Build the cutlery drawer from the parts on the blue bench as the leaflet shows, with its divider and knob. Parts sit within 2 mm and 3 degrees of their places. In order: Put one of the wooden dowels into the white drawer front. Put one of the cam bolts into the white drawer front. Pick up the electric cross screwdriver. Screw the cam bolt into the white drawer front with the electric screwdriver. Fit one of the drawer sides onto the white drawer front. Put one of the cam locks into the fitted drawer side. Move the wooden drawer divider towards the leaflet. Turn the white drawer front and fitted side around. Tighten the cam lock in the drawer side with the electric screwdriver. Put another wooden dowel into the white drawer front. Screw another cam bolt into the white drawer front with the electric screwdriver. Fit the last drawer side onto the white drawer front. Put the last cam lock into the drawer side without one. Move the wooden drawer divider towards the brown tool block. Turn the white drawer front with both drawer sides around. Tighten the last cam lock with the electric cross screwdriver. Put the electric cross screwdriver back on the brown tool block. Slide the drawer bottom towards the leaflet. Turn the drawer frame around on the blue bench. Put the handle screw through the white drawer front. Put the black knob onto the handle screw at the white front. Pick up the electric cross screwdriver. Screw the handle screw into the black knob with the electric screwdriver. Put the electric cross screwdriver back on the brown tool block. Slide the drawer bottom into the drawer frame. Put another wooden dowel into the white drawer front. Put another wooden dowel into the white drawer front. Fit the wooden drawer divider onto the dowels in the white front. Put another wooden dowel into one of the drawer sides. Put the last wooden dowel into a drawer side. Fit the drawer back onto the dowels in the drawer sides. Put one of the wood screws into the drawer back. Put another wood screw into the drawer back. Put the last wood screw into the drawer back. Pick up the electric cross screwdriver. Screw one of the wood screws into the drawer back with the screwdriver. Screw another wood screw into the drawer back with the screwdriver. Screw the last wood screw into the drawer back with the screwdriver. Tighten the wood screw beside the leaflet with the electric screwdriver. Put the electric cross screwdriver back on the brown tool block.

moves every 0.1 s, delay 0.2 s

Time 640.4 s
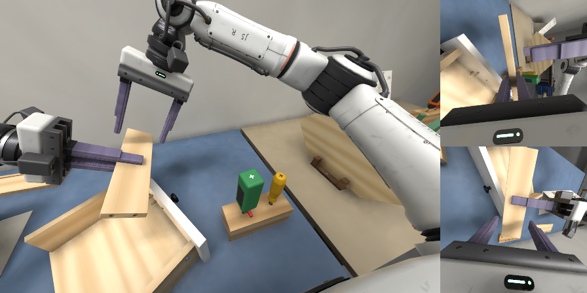C540 R450557324452587486417450475086e550525316 L453568310583550525548414514015e367540224

R500500500
L496497498
L487493496e498494490
L477488493e497495485
L470483490
L466481489
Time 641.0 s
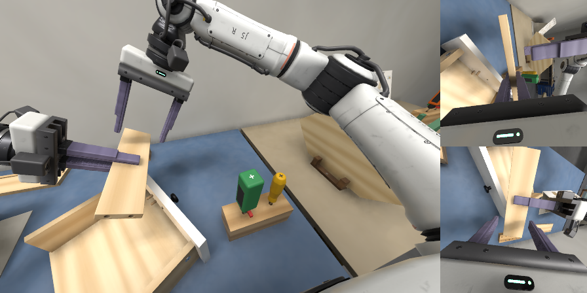C540 R450557324452587486417450475086e550525316 L449566308583550525548414514015e366539220

L465480489
L469483491
L477488493
L486492495
L494496498
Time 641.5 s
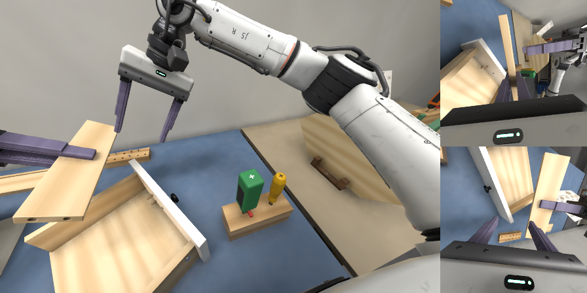C540 R450557324452587486417450475086e550525316 L431556303583550525548413514015e365538213

hold
hold
R501511499498506498460 L500501496494496501500
R503522498496511497460 L500501491489493502500
R505527498494514497460 L499501488487492503500
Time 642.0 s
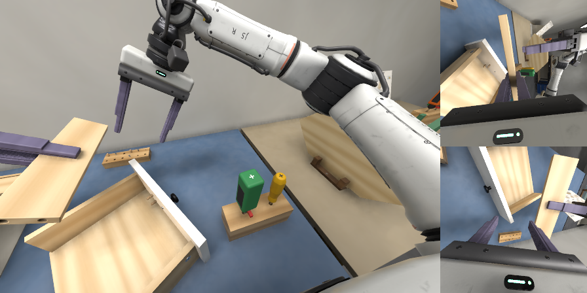C540 R450557324452587486417450476086e551525316 L429555302582551525548414515015e365538212

R504528498494515496500 L500502488485491503500
R504530498494515495500 L499502488485490504500
R504529498494516496460 L499502487486490504500
R505529498495516497460 L499501487486490503500
R505530497495515496460 L499501487486490503500e501492496
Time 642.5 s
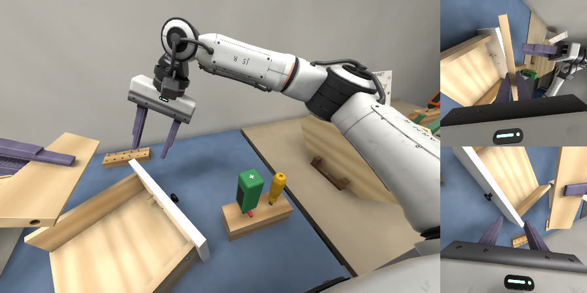C540 R452573323455589489411456505046e555531317 L428556296574563524548425546015e365536208

R504529497494515496460 L499502488486489504500
R504529497494516496469 L499502489487489504500
R504529498495516497500 L499505491488489504500
R504529498495516497500 L499508493488488504500
R505530498495516497500 L499511496488487504500
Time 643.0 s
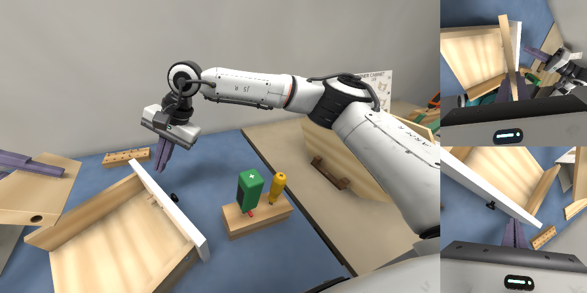C540 R454587321458591492413463534002e557534318 L428557290565573521542442570015e365533207

R505529498496516497500 L498512498488487504500
R504526498496514497500 L498512498488487504500
R503522498496512497500 L498512498489487505500
R502513498 L498513498490486505500
R501503499500502500500 L499513498490486505500
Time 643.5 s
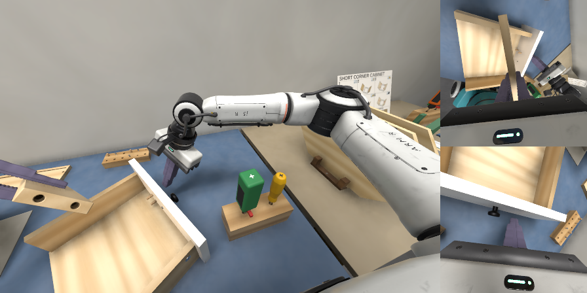C540 R457604320462592496427473563000e557540318 L427564287553583518523466591015e365531209

L499513498490486505500
L498513498491486505500
L498512498492485505500
L498512497492485505500
L498512497492485505500
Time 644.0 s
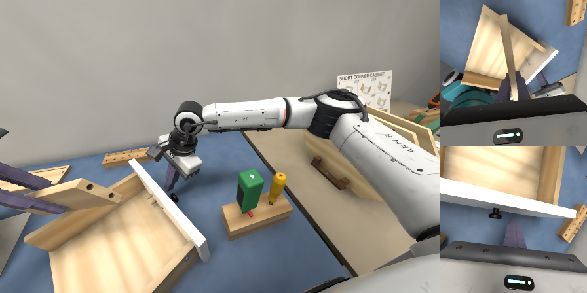C540 R457606320463593497429474566000e558540318 L426571286539591514500485599015e366529212

L498512498492485505500e502493507
L498512498493485506500e503491508
L498512498493484506500
L498512498494484506500
L498512498494484506500
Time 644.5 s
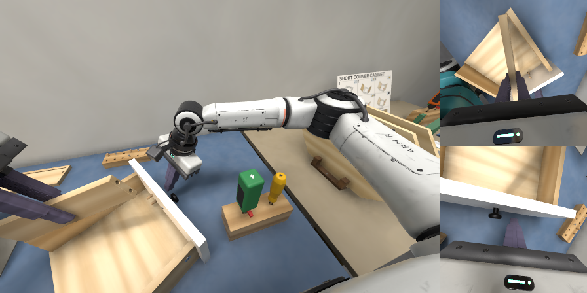C540 R457606320463593497429474566000e557540318 L425578285526596510471497596015e367526216

L498512498495484506500
L498512498495484506500
L498512497496484506500
L498511497496485507500
L498510498496486506500
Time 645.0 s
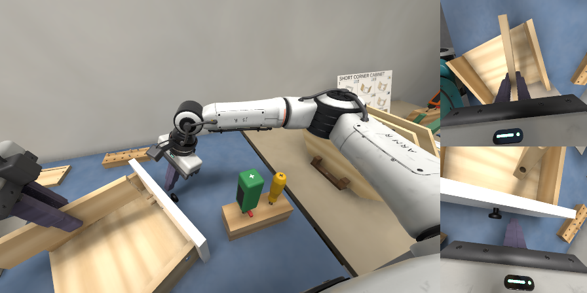C540 R457606320463593497429474566000e558540318 L423585284512599506443502582015e369523222

L498509499497488505500e504494510
L499505499499493503500e503494505
L500501499500498501500
hold
hold
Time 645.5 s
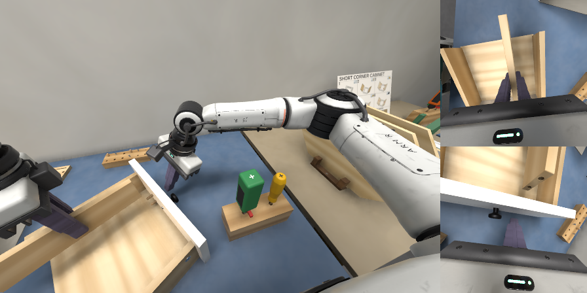C540 R457606320463593497429474566000e557540318 L423590283502600502428500569015e370521226

hold
R500500500
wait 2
L500508500
L500518500
L500524500499499500500
L499525501
